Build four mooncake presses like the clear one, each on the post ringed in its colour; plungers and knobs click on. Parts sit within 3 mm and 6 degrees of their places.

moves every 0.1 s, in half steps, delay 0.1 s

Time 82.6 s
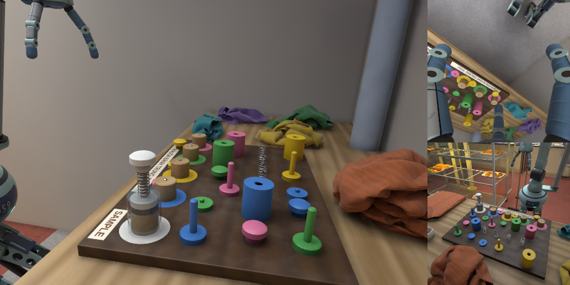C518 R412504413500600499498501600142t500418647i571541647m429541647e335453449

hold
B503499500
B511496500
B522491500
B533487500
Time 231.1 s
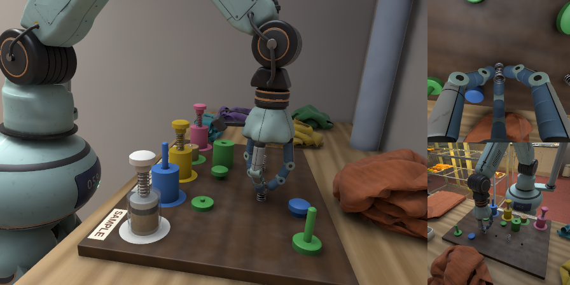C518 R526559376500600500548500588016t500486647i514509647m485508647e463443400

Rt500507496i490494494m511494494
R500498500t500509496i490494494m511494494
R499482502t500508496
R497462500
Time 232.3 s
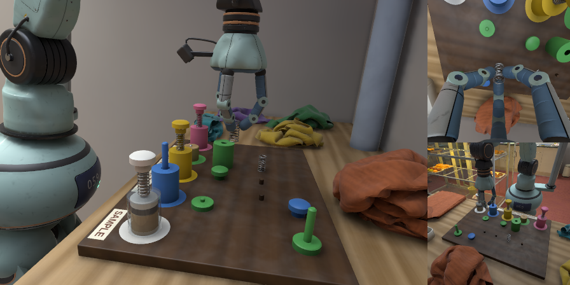C518 R508529375501600500548500588014t500486646i513507646m486508646e441426407

R399482497
R400490496
R413500496
R433510497
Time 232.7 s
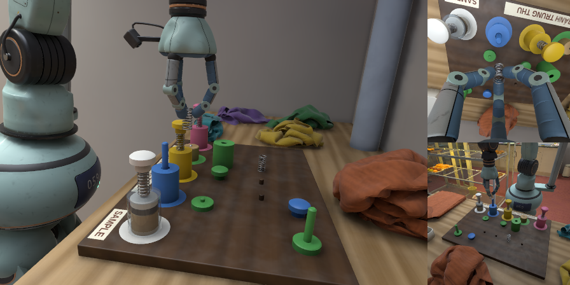C518 R487525375501600500548500588014t500486646i513507646m486508646e425419412

R460522498
R484526500
R497518500
hold
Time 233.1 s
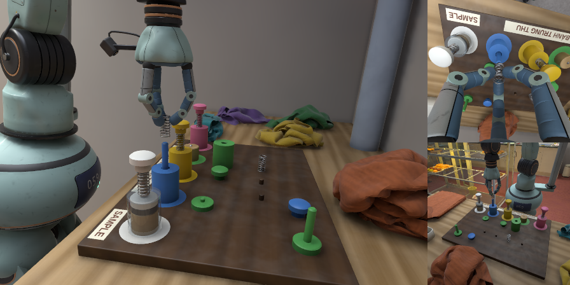C518 R479529374500600500548500588014t500486646i513507646m486508646e420418414

hold
hold
R500506500
R500512500
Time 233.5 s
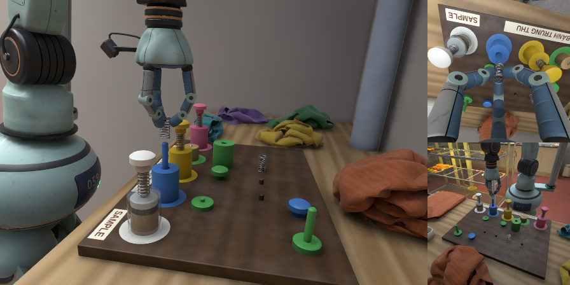C518 R479530374500600500548500588014t500486646i513507646m486508646e421418414

R500516500
R500518500
R500524500
R500532500
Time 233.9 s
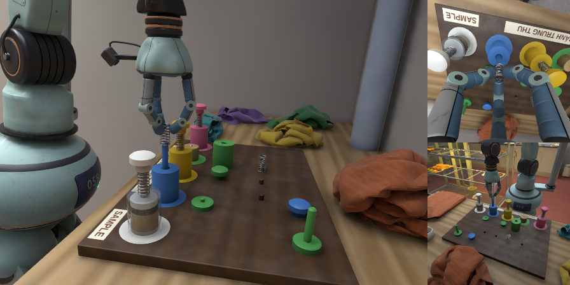C518 R479534374500600500548500588014t500486646i513507646m486508646e422418413

R500536500
R500536500
R499532502
R500524500
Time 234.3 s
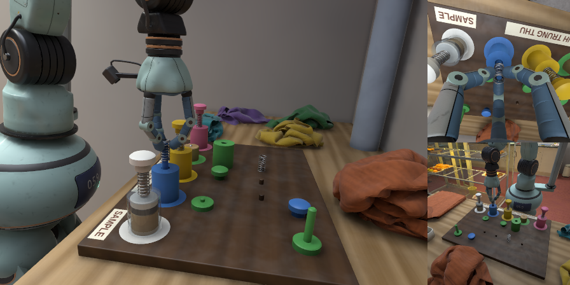C518 R479541374500600500548500588014t500486646i513507646m486508646e427420410

R500516500
R500510500
hold
hold
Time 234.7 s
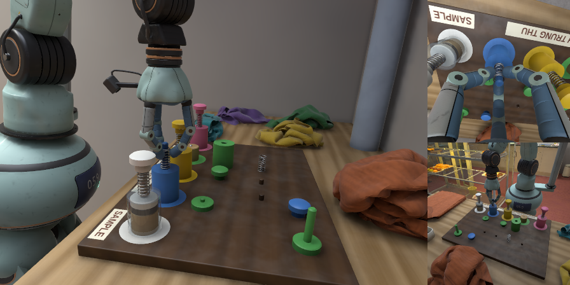C518 R479544374500600500548500588014t500486646i513507646m487507646e429420409

hold
Rt500504498i496497498m506497497
Rt500501500i499500500m501500500
Rt500498500i502501500m498501500
Rt500496500i503502500m496502500
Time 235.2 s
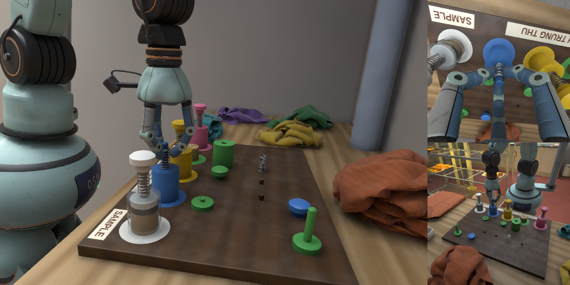C518 R479544374500600500548500588016t500485646i514508646m486508647e429420409

Rt500492500i506504500m493504500
Rt500493500i506504500
Ri504502500m496502500
Rm499501500
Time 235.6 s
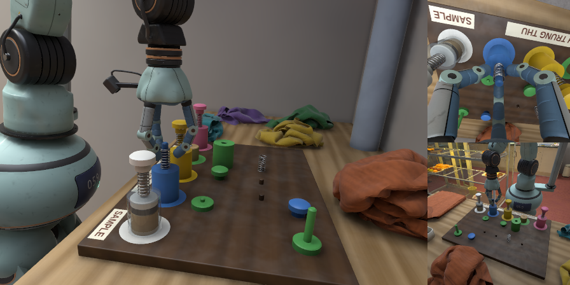C518 R479544374500600500548500588030t500477646i520512646m480512647e429420409

hold
R500496500
R500486500
R501474498
R507466498
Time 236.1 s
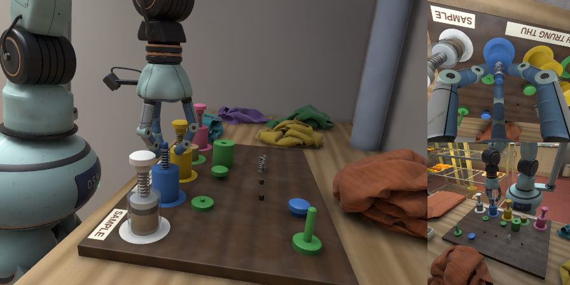C518 R479542374500600500548500588031t500477646i520512646m479512647e428420409

R514462499
R528466497t500492500i507504500m493504500
R542476493
R560488490
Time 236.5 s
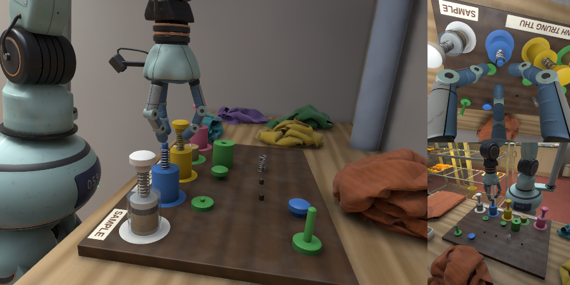C518 R483535374500600500548500588039t500472646i523513646m477514647e426419411

R580496485
R594502484
R599506483
R599510483
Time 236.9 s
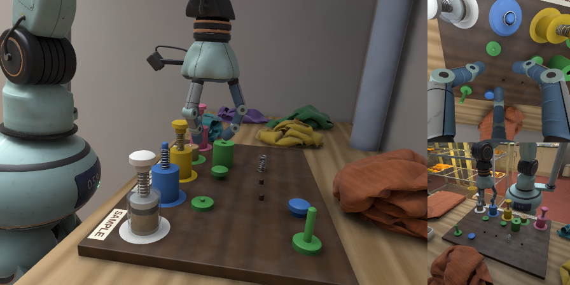C518 R501534370499600500548500588047t500469646i527516646m473516647e436424407

R598514485
R598520485
R596526483500500497500
R591536484
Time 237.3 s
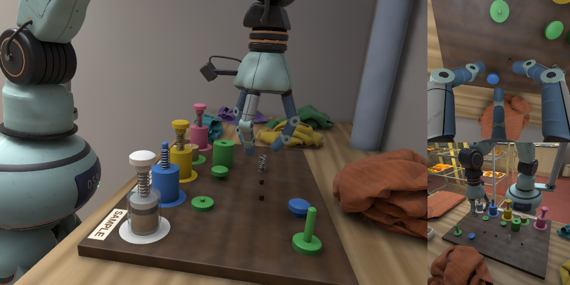C518 R523537367499600500548500588047t500469646i527516646m472516647e452433401

R584548486
R569558489
R543564491
R521556497
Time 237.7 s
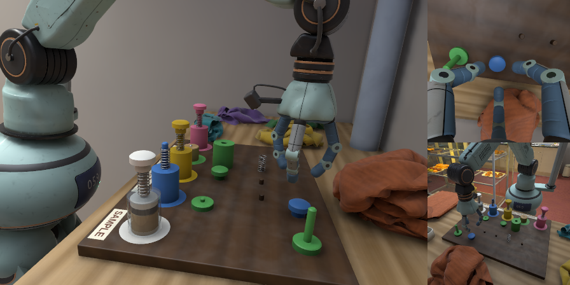C518 R539548364499600500548500588047t500469646i527516646m472516647e467448396

R508542499
R503526500
hold
hold
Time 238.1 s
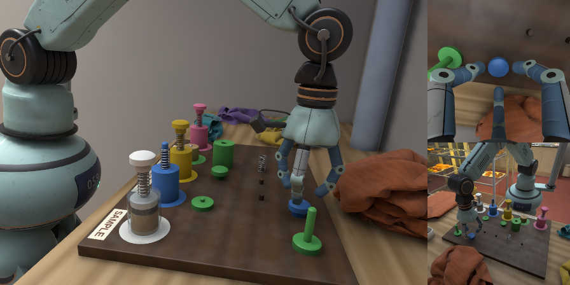C518 R541556364500600500548500588047t500469646i527516646m472516647e471453394

hold
R498508499
R498516499
R500522500
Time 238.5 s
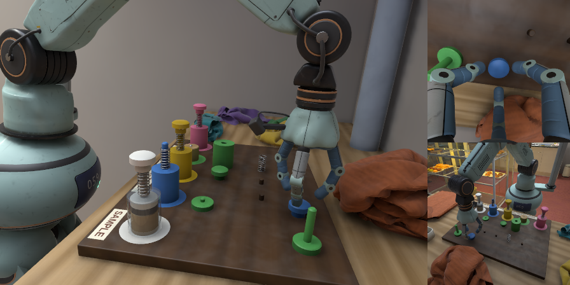C518 R541557363500600500548500588047t500469646i527516646m472516647e471453394

R500524500t500504500i497498500m504497500
R500522500
R500514500t500504500i497498500m504498500
R500506500t500504500i497498500m504498500
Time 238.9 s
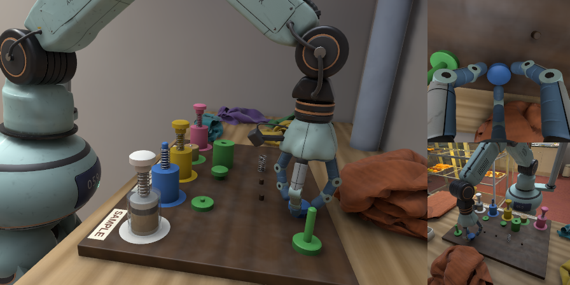C518 R541562363500600500548500588041t500472646i525514646m475514647e472456393

Rt500504500i497498500m504498500
Rt500504500i497498500m504498500
Rt500499500i500501500m501499499
Rt500511496i485492494m515491493
Rt500523489i472484483m528483482
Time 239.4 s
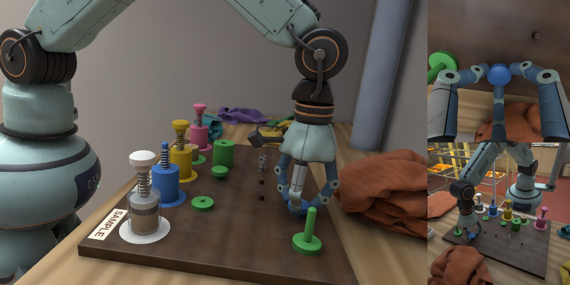C518 R541562363500600500548500588036t500475647i523513646m478513647e473456393

R500498500t500530483i464479474m536479473
R499482502i465480474m536480473
R497462500
R489436501500506500500
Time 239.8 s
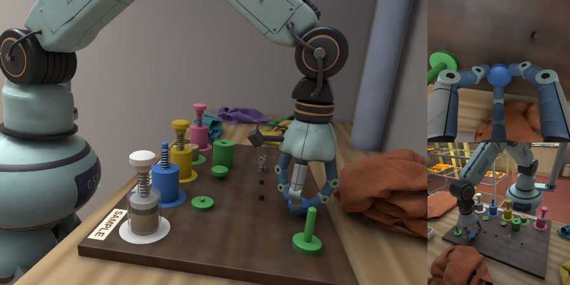C518 R541561363500600500548500588031t500478645i521512645m480511646e472455394

R477416502500512500500
R460410508500520500500
R441414511500530500500
R425428513502540501500
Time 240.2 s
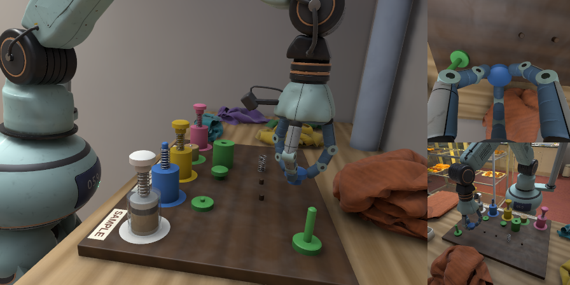C518 R536545364501600500555500583031t500478645i521512645m480512646e464445396

R412442513502546501500
R405456515500550503500
R401468517500554503500
R398478517500556503500
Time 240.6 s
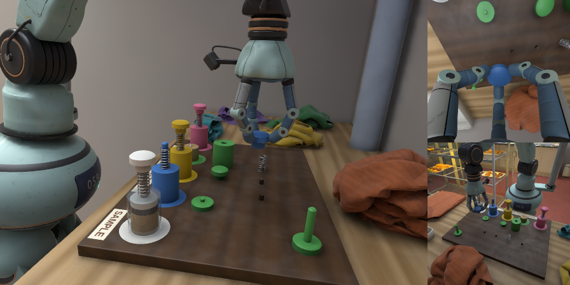C518 R518531368501600500579499561031t500478645i521512645m480512646e448430402

R395484517502556501500
R394490516502556501500
R396496516500554503500
R409504516500548503500
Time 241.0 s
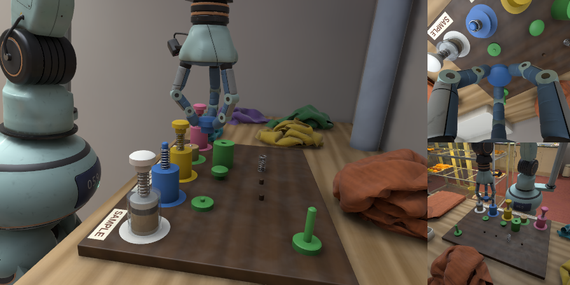C518 R495528371501600500597499524031t500478645i521512645m480512646e431421409

R427512513500538503500
R455520507500524503500
R483524502
R497518500500502500500
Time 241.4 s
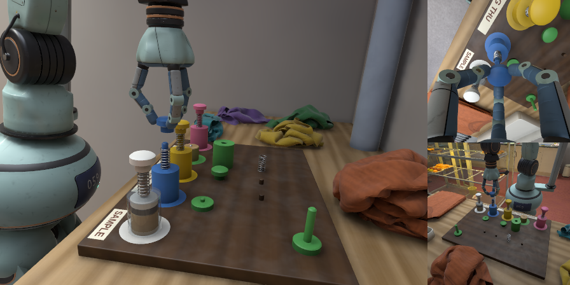C518 R479530374500600500600500495031t500478645i521512645m480512646e421418414

hold
hold
hold
R500508500
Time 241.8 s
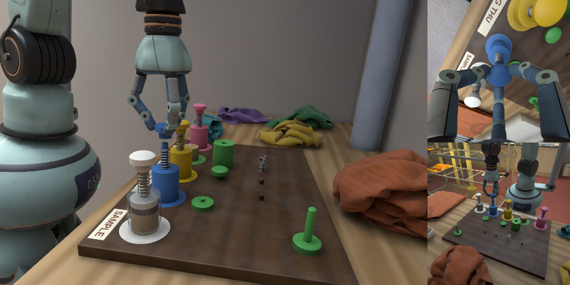C518 R479532374501600500600499494031t500478645i521512645m480512646e421418413

R499514502
R499516502
R499514502
R500514500
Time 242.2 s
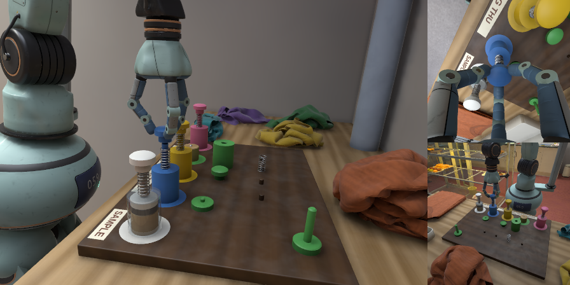C518 R479535375500600500600500494031t500478645i521512645m480512646e423418413

R500514500
R500516500
R500516500
R500522500
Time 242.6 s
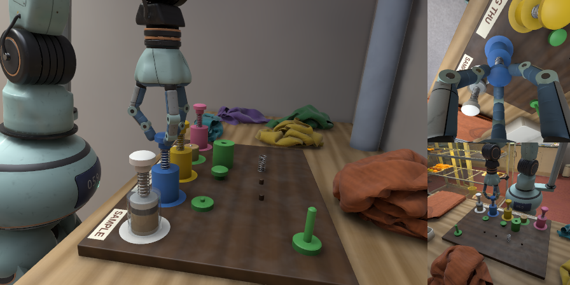C518 R479537375501600500600499494031t500478645i521512645m480512646e424419412

R500528500
R500532500
R500534500
R500534500
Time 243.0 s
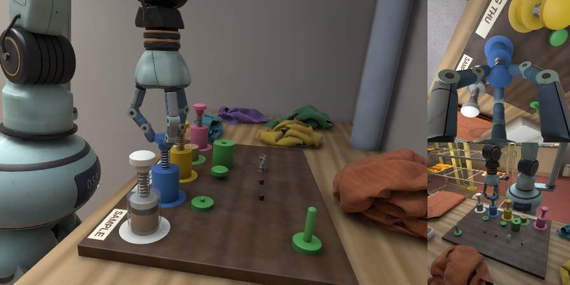C518 R479538374501600499600499494030t500478644i521512644m480512645e425419411

Ri466480477m535480475
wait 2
R500516500t500514494i481489491m519489490
R500502500t500499500i499500500m501500500
R502502501t500498500i501501500m499501500
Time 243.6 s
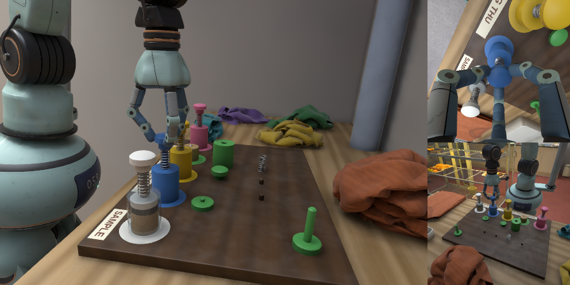C518 R479538374501600499600499494031t500478644i521513644m480512645e425419412

Rt500497500i503501500m497501500
R500502500t500497500i503501500m497502500
Ri502501500m498501500
R500500500t500498500m498502500
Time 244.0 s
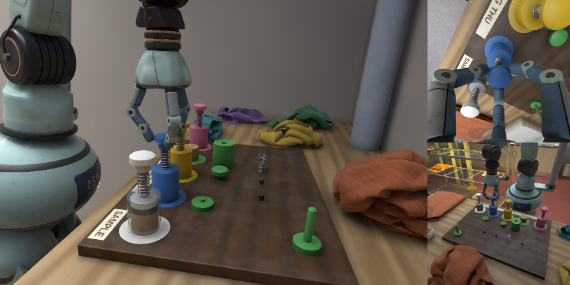C518 R479538375501600500600499494039t500474644i525514645m476514645e425419412

Rt500496501i502501501m497502501
Rt500495502i503502502m496502501
hold
R500498500t500497501
R503492500i501501500
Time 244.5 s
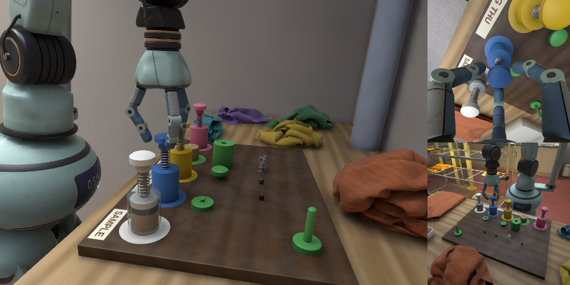C518 R479538375501600500600499494047t500469646i527516646m473516646e425419412

R503480500500502500500i501501500
R504468498500506500500
R516458493500524500500
R530460489502544501500
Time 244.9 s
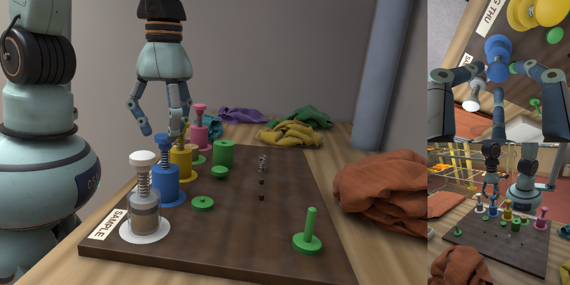C518 R479534374501600500600499492050t500467646i528517646m472516646e423418413

R538472485502556501500
R541488485500560500500
R542502483500564500500
R541518485500562500500
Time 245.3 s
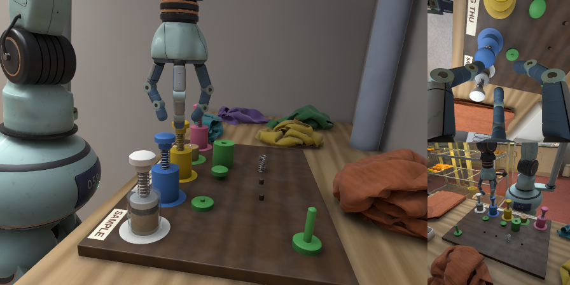C518 R487527372500600500590500455050t500467646i529517646m472516646e425419411

R538542485500558500500
R533566488500550500500
R525584492498536499500
R515592494498524499500
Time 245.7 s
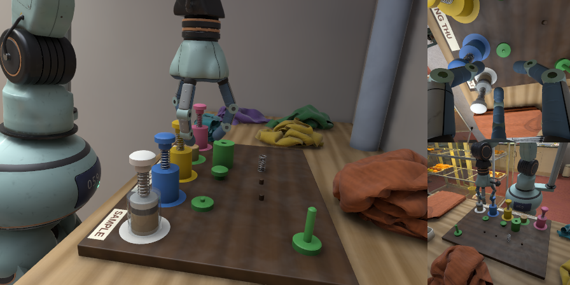C518 R495536368499600500563501422050t500467646i529517646m472516646e436423406

R507584498500514500500
R503570500
R500552500
R498534499500500497500
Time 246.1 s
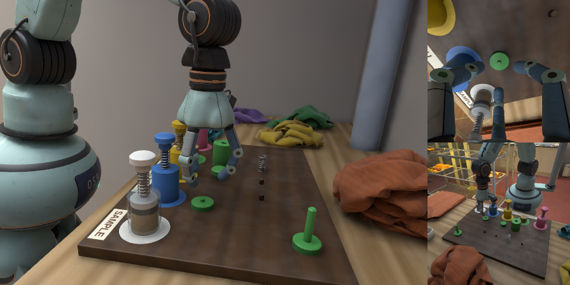C518 R498554368499600500553501415050t500467646i529517646m472516646e446430400

R500516500
hold
hold
hold
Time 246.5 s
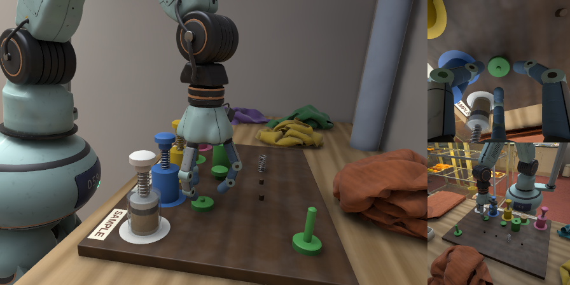C518 R498558368500600500553500415050t500467646i529517646m472516646e449432399

R498508499
R498520499
R500528500
R500532500t500504500i496498500m503498500
R500526500
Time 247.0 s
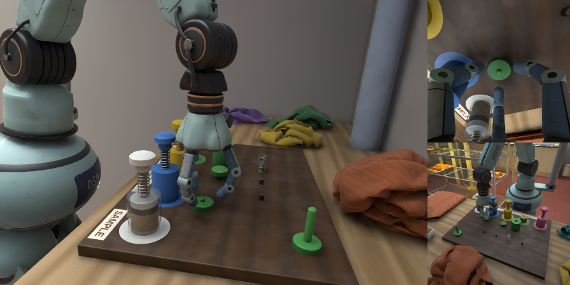C518 R497562367500600500553500415050t500467646i529517646m472516646e450433398

R500516500t500504500i496498500m503498500
R500508500t500504500i496497500m503498500
Rt500504500
Rt500504500i496498500m503498500
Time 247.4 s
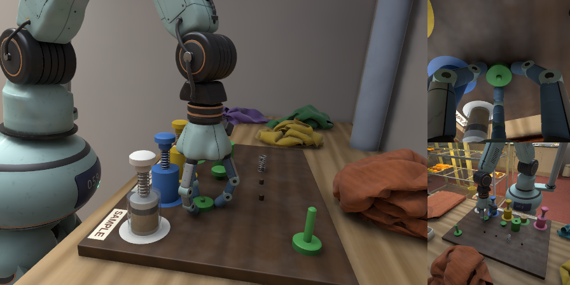C518 R498565367501600500553500415042t500472646i525515646m474514646e452435396

Rt500499500i501500500m503498500
Rt500503499i496497499m504498499
Rt500508497i490494496m509495497
R499504502t500512496i485492494m513493495
R499490502
R499468502i487492495
R499440504500498500500
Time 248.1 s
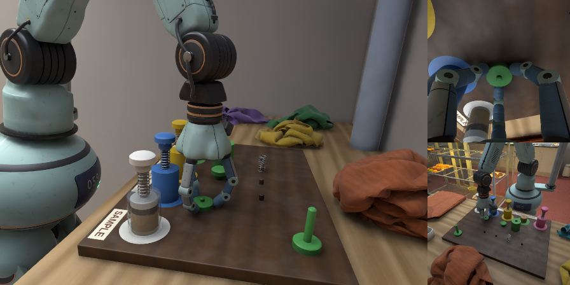C518 R497565368500600500553500415037t500474646i523514646m477513646e452434397

R498418512500494500500
R497408523500486500500
R494410536500478500500
R491418552500472500500
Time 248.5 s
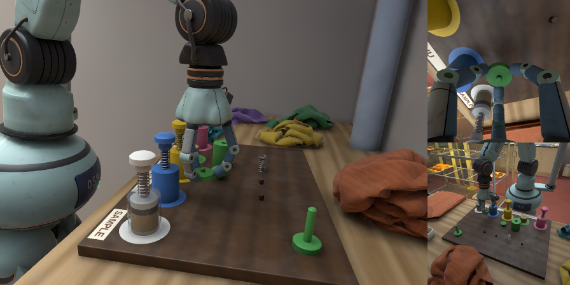C518 R497549370501600500557499418037t500475646i523514646m477513646e442427403

R489428566500464503500
R485442578500456503500
R483456587502452501500
R484470593502450501500
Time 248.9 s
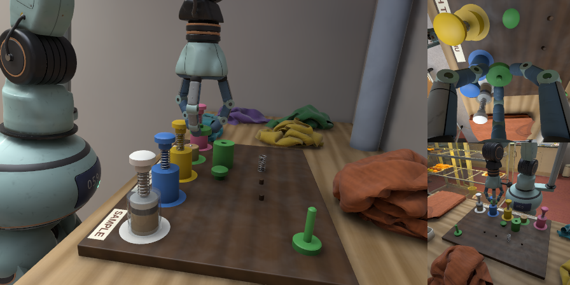C518 R494533384500600499577499436037t500475646i523514646m477513646e430420413

R483480597502446501500
R483490600502444501500
R481498598503446500500
R482518594503450500500
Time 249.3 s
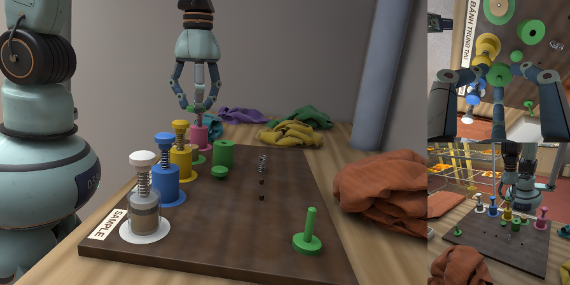C518 R491528405500600499596500471037t500475646i523514646m477513646e420417419

R484540585502454501500
R488566568502462501500
R492582548503474500500
R496582527501484498500
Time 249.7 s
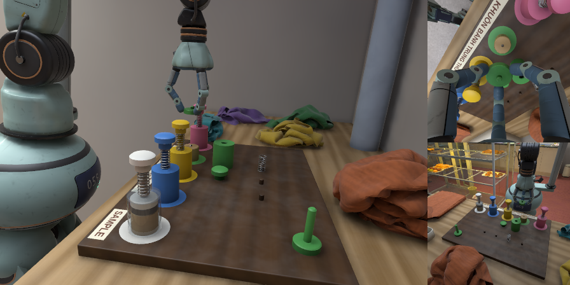C518 R487536422500600499600500504037t500475646i523514646m477513646e421418421

R497572513
R497554503500498500500
R500534500i488491494
R500516500
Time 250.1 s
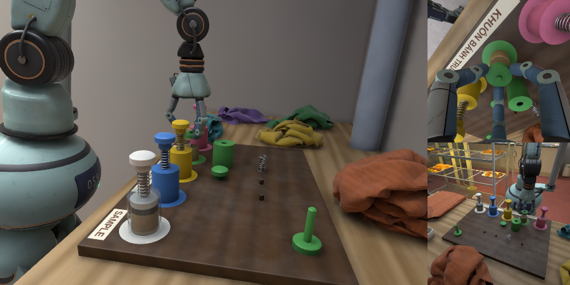C518 R487551426500600499599500511037t500475646i523514646m477513646e433421422

hold
R500500500
hold
hold
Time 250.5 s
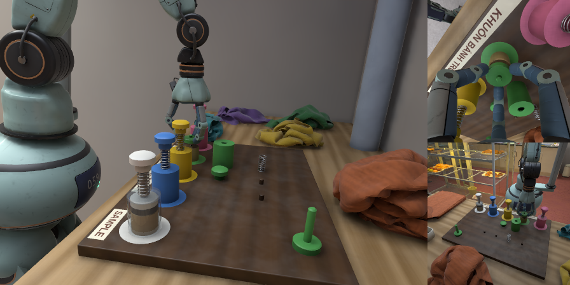C518 R487553426500600500599500511037t500474646i523513646m477513646e434422422

R502504501
R502510501
R502514501
R500512500
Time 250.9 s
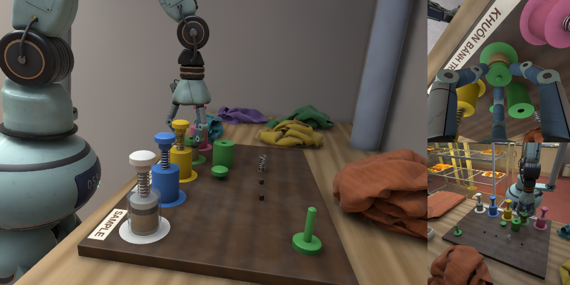C518 R487555426500600500599500511037t500474646i523513646m477513646e435422422

R500510500
R500506500
R500504500
hold
